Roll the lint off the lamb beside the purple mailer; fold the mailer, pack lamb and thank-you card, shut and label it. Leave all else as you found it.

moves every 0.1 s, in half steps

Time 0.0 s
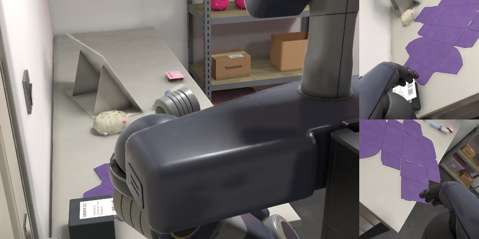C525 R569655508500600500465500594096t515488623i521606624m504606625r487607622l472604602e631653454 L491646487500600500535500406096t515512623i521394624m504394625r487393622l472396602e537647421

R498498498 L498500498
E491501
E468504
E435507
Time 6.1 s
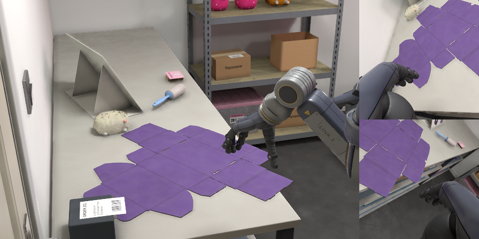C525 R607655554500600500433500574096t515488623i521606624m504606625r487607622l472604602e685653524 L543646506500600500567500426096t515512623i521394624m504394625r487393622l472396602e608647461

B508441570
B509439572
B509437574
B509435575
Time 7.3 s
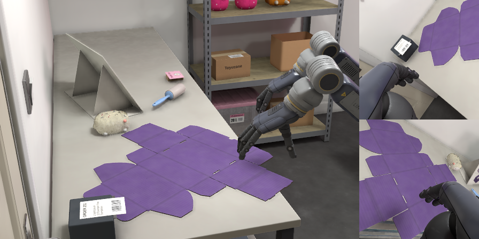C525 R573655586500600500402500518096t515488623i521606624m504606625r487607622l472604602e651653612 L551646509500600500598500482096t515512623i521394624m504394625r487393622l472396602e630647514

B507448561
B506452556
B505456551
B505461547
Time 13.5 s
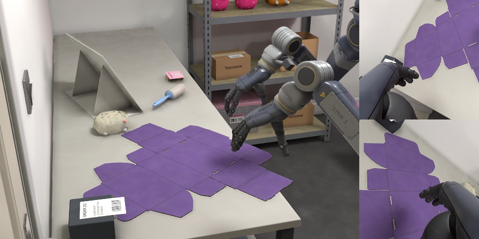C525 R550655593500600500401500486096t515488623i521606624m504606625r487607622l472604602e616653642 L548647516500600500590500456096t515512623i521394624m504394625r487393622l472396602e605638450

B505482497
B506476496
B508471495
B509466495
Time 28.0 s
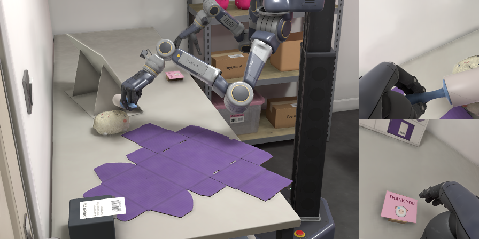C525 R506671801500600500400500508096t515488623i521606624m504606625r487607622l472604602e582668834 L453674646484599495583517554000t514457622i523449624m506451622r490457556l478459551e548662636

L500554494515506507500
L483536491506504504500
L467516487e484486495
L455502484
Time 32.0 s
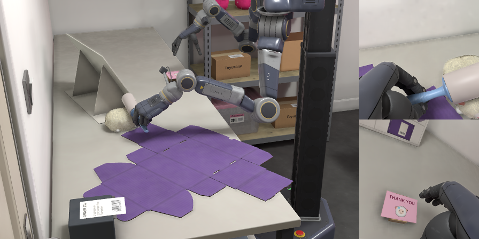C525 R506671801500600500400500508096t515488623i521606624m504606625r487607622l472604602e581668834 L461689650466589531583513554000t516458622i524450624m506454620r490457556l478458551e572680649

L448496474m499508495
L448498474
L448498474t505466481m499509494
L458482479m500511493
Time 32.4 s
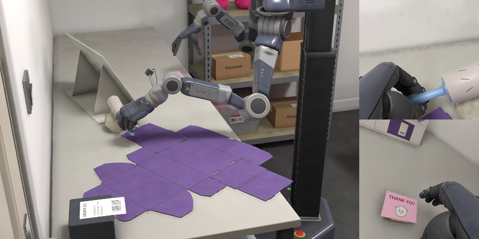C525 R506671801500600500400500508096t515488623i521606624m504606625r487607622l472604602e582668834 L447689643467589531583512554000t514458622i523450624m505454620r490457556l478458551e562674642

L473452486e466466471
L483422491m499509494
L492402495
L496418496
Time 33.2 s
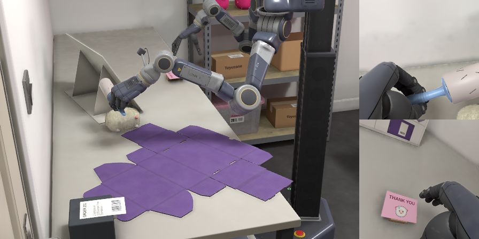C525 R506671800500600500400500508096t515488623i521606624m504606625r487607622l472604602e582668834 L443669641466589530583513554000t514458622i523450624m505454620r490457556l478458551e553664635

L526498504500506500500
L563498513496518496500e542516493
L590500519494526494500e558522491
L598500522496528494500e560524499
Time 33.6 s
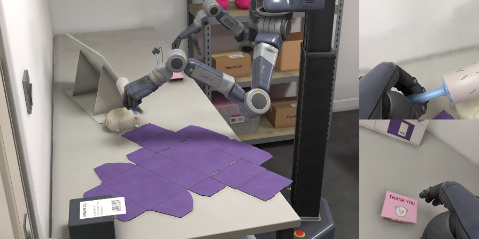C525 R506671800500600500400500508096t515488623i521606624m504606625r487607622l472604602e582668834 L458669644473591532590512542000t514458622i523450624m505454620r490457556l478458551e561667634

L595502529496530494500e555522506
L587502535496530494500e547520506
L578506548495532492500e535516509
L569508561493534492500e525512510
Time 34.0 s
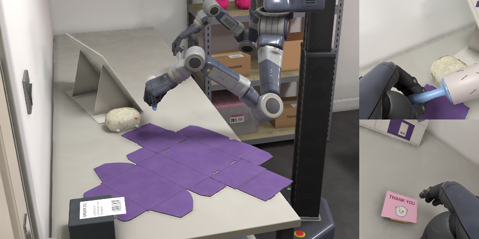C525 R506670800500600500400500508096t515488623i521606624m504606625r487607622l472604602e581668834 L476671653484593532598510520000t514458622i523450624m505454620r490457556l478458551e572672636

L560508571493534493500
L556510576493534493500
L548510578495534492500
L537510581495530492500
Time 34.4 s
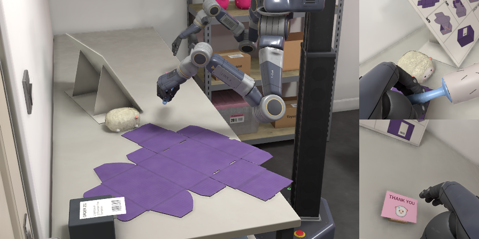C525 R506670801500600500400500508096t515488623i521606624m504606625r487607622l472604602e581668834 L488673670497595530600505494000t514458622i523450624m505454620r490457556l478458551e574674639

L521510587496526494500e478498502
L503510594498522496500e466492501
L492510597498518496500e452490502
L488512597498516496500e442488507
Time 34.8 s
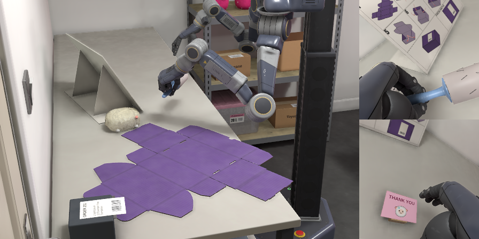C525 R506671801500600500400500508096t515488623i521606624m504606625r487607622l472604602e581668834 L488676691505596527598501478000t514458622i523450624m505454620r490457556l478458551e567673639

L486512597498516498500t504467482i493528483m500509495e439486511
L486510597498516498500
L486512595498514498500
L485514593498514498500m500507496
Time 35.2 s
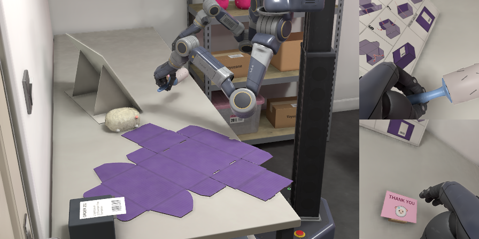C525 R506671801500600500400500508096t515488623i521606624m504606625r487607622l472604602e581668834 L485678710510597524595498468000t514458622i523450624m505454620r490457555l478458551e553670643

L486526577498512498500
L484544555500510498500
L486556531m500509494e499508514
L491562511
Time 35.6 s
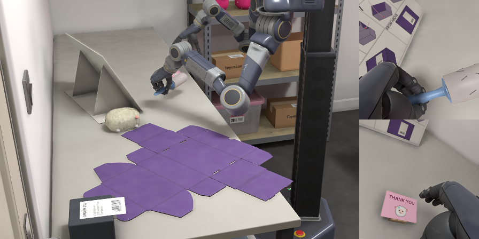C525 R506671801500600500400500508096t515488623i521606624m504606625r487607622l472604602e582668834 L481689723513597522592496461000t514458622i523450624m505454620r490457556l478458551e547670648

L494558500500500502500
L498548498m500507496
L500530498t503466482m499506497
L502512498m500507496
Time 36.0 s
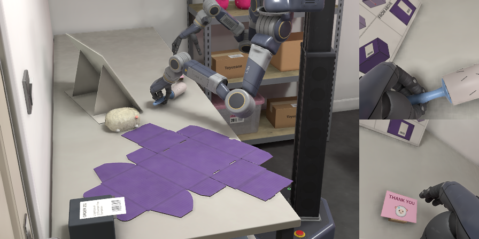C525 R506671801500600500400500508096t515488623i521606624m504606625r487607622l472604602e581668834 L480699723513597522592497461000t513458622i523451624m503454620r490457555l478458551e551673650

Lm501511492
hold
hold
Lt501482492i496515493m500506496
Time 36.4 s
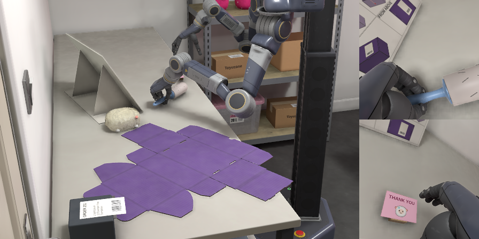C525 R506671801500600500400500508096t515488623i521606624m504606625r487607622l472604602e581668834 L480699723513597522592497461000t514459623i523451624m505454620r490457556l478458551e552673650

Lt499500500i500501500m499500500
Lt499501500i500499500m498499500
Lt498502500i499498500m498497500
Lt499503499i499498499m499496500
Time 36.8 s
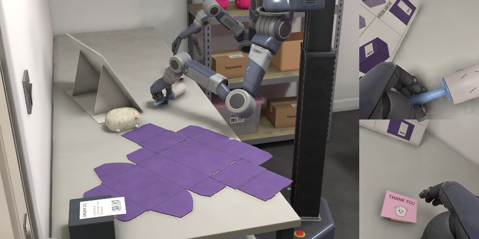C525 R506671801500600500400500508096t515488623i521606624m504606625r487607622l472604602e581668834 L480699723513597522592497461000t514461623i524447625m504452620r490457555l478458551e552673650

Lt499508500i500490500m499489502r500501502l500501501
Lt500519501i500478500m500480504r500502507l501503503
Lt501516502i500482501m500480504r500501505l501503504
Lt502513501m502482504r500503504l501501504
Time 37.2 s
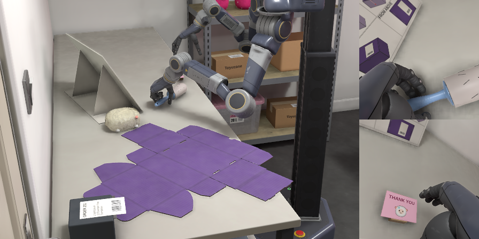C525 R506670801500600500400500508096t515488623i521606624m504606625r487607622l472604602e581668834 L480698723512597522592497461030t514478624i524429625m504436623r490459561l478461554e552673650

Lt501503500m503485503r500501505l500500503
Lm503486503l500500502
Lt500499500m503488503l500500502
Lm503489503
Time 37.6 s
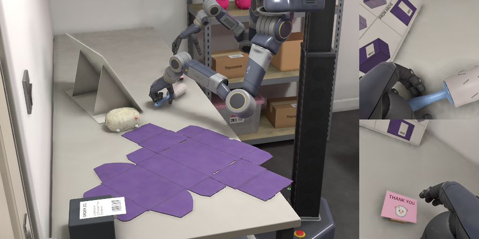C525 R506670801500600500400500508096t515488623i521606624m504606625r487607622l472604602e581668834 L480698723512597522592497461036t515479624i523428625m507427624r490460565l478460557e552673650

Lm502491503r500500501l500500502
hold
hold
Lm500494503l501500501
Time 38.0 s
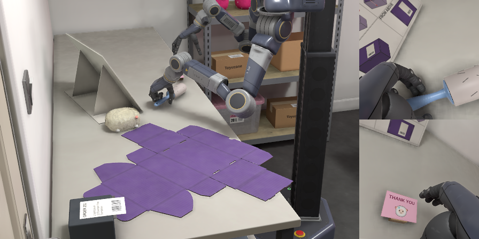C525 R506670801500600500400500508096t515488623i521606624m504606625r487607622l472604602e581668834 L480698723512597522592497461037t515479624i523428625m508426625r490460566l478460558e552673650

hold
Lm499495503
hold
Lm498495502
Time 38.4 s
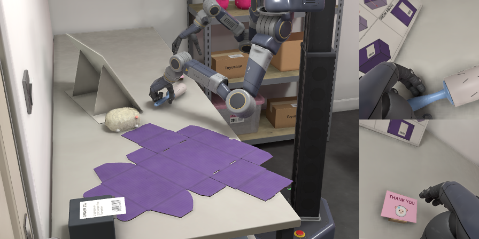C525 R506670801500600500400500508096t515488623i521606624m504606625r487607622l472604602e581668834 L480698723512597522592498461037t515479624i523428625m507426625r490460566l479460559e552673650

hold
Lm499495502
Lm499496502
L502500498
L502484498
L504464500m499497501
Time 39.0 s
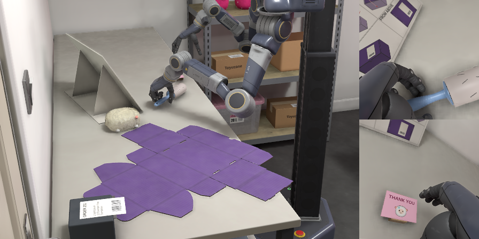C525 R506671801500600500400500508096t515488623i521606624m504606625r487607622l472604602e581668834 L480697723512597522592497461038t515479624i523428625m506424627r490460566l479460559e551673650

L510446501m500503499
L516430503m501505498e469474488
L522416504e461466487
L527406506e455462492
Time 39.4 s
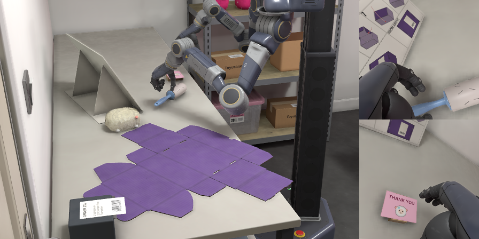C525 R506670801500600500400500508096t515488623i521606624m504606625r487607622l472604602e581668834 L483681724512597522592497461037t515479624i523428625m506427626r490460566l479460559e544668648

L529402506e452458496
L524424504e460464499
L512464501
L504492500
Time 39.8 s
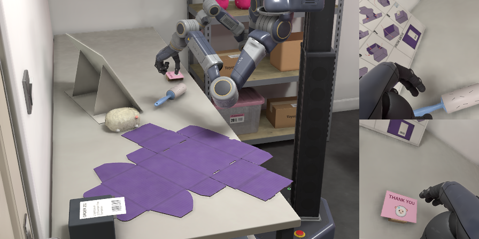C525 R506671801500600500400500508096t515488623i521606624m504606625r487607622l472604602e582668834 L488666725512597522592497461036t515479624i523428625m507427625r490460566l479460559e537661647

hold
hold
hold
hold
B498504501
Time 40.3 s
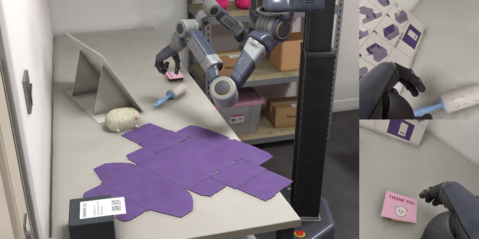C525 R506671801500600500400500508096t515488623i521606624m504606625r487607622l472604602e581668834 L488666725513597522592497461036t515479624i523428625m507427625r490460566l479460559e537661647

B496511504
B492520507
B489528509
B486535511
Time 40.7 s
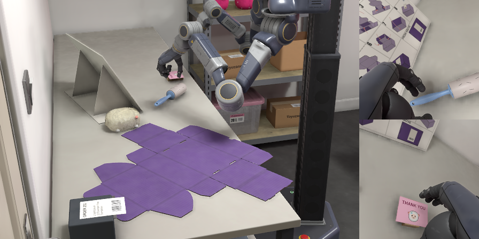C525 R507671791500600500400500506096t515488623i521606624m504606625r487607622l472604602e582668826 L490666715512597522593496463036t515479624i523428625m507427625r490460566l479460559e541661637

B484541514
B481547516
B479552517
B477556518
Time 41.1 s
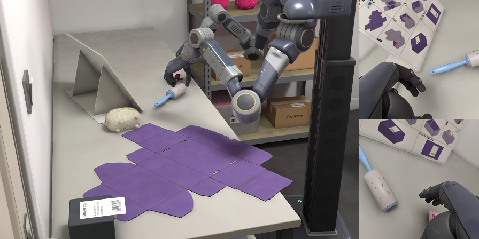C525 R512671761500600500400500501096t515488623i521606624m504606625r487607622l472604602e584668803 L499666684511597522595497468036t515479624i523428625m507427625r490460566l479460559e552661613

B476560520
B475562521
B474563521
B474563521
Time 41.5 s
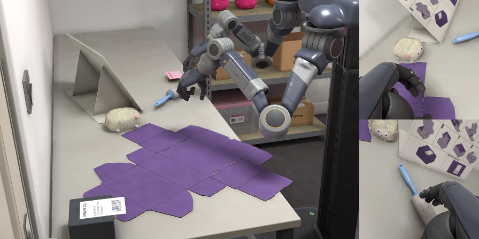C525 R519671731500600500400500495096t515488623i521606624m504606625r487607622l472604602e589668774 L510666653510597523596497473036t515479624i523428625m507427625r490460566l479460559e569661582

B475563521
B475561521
B476558520
B478554518
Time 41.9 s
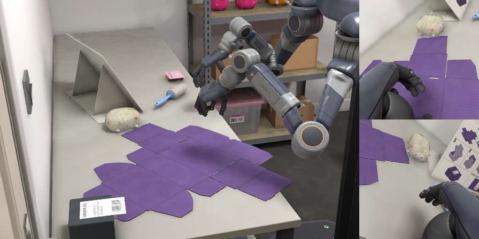C525 R530670693500600500401500488096t515488623i521606624m504606625r487607622l472604602e596668745 L527666615508597524598497480036t515479624i523428625m507427625r490460566l479460559e588661552

B480549516
B482544515
B485538513
B488531510
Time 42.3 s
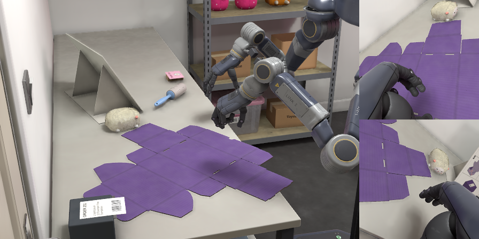C525 R538670670500600500401500484096t515488623i521606624m504606625r487607622l472604602e602668723 L538666592507597524599497484036t515479624i523428625m507427625r490460566l479460559e603661531

B491524508
B494516505
B497508502
hold
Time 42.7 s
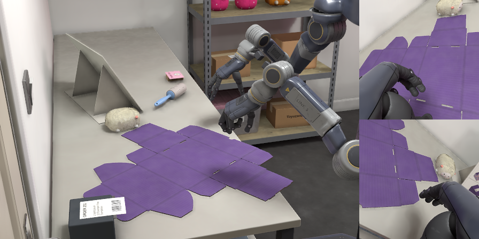C525 R540670663500600500402500482096t515488623i521606624m504606625r487607622l472604602e604668716 L542666585507597525599497486036t515479624i523428625m507427625r490460566l479460559e609661523

hold
hold
hold
hold
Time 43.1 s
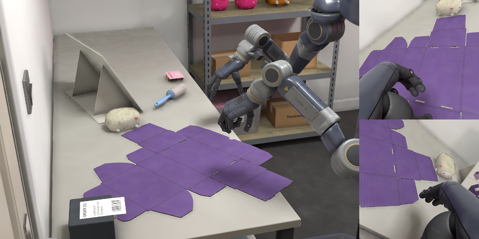C525 R540671664500600500402500482096t515488623i521606624m504606625r487607622l472604602e604668716 L541666586507597524599497486036t515479624i523428625m507427625r490460566l479460559e609661523

Lt501499500i500499500
Lt518492500i501486500m500494502r500500502
Lt542472491i503463495m500476503r499498521l500502507
Lt551452476i503444483m499442494r495468550l496492531
